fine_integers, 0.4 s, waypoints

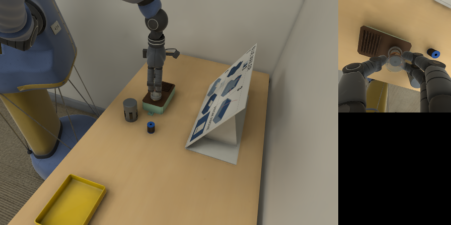R 585 -360 118, 0 0 -100, -19 -98 0, 36, tips 0 -30 176, 15 29 177, -15 29 177. Base. Camera 524 -1115 686, 12 71 -69, 99 -12 5
58533,-36047,11808,-31259,2994,-17,3577,0,-2970,17606,1517,2856,17725,-1517,2858,17737,0,0,0

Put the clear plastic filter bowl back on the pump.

58492,-36067,11760,-27859,14468,-12,2164,0,-1300,17074,1517,1691,17423,-1517,1581,17378,6,9,-1
